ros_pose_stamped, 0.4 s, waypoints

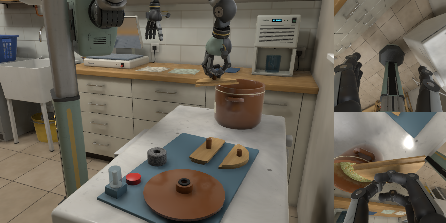R 374 -559 1077, 9 29 -95, -95 31 0, 11, tips 0 -16 144, 23 -18 118, 0 13 144, -23 -18 118. L 407 59 1178, 0 0 -100, 0 -100 0, 126, tips 0 76 145, 23 -74 147, 0 -74 147, -23 -74 147. Base. Camera -224 -1373 1269, 42 85 -32, 90 -44 0
right_pose: {position: {x: 0.3742, y: -0.5590, z: 1.0770}, orientation: {x: -0.579, y: 0.801, z: 0.090, w: 0.123}}
right_gripper: {position: 0.0115}
right_thumb: {thumb_x: 0.0000, thumb_y: -0.0162, thumb_z: 0.1445}
right_index: {index_x: 0.0230, index_y: -0.0177, index_z: 0.1176}
right_middle: {middle_x: 0.0000, middle_y: 0.0129, middle_z: 0.1438}
right_ring: {ring_x: -0.0230, ring_y: -0.0177, ring_z: 0.1176}
left_pose: {position: {x: 0.4068, y: 0.0587, z: 1.1781}, orientation: {x: -1.000, y: 0.000, z: 0.001, w: 0.001}}
left_gripper: {position: 0.1261}
left_thumb: {thumb_x: 0.0000, thumb_y: 0.0757, thumb_z: 0.1449}
left_index: {index_x: 0.0230, index_y: -0.0740, index_z: 0.1466}
left_middle: {middle_x: 0.0000, middle_y: -0.0740, middle_z: 0.1466}
left_ring: {ring_x: -0.0230, ring_y: -0.0740, ring_z: 0.1466}
base: {forward: 0.0000, left: 0.0000, turn_left: 0.000}

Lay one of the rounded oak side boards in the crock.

right_pose: {position: {x: 0.4227, y: -0.5367, z: 1.0815}, orientation: {x: -0.765, y: 0.625, z: 0.118, w: 0.100}}
right_gripper: {position: 0.0000}
right_thumb: {thumb_x: 0.0000, thumb_y: -0.0102, thumb_z: 0.1422}
right_index: {index_x: 0.0230, index_y: -0.0180, index_z: 0.1174}
right_middle: {middle_x: 0.0000, middle_y: 0.0059, middle_z: 0.1409}
right_ring: {ring_x: -0.0230, ring_y: -0.0180, ring_z: 0.1174}
left_pose: {position: {x: 0.4068, y: 0.0589, z: 1.1783}, orientation: {x: -1.000, y: 0.000, z: 0.001, w: 0.000}}
base: {forward: 0.0001, left: 0.0000, turn_left: 0.000}
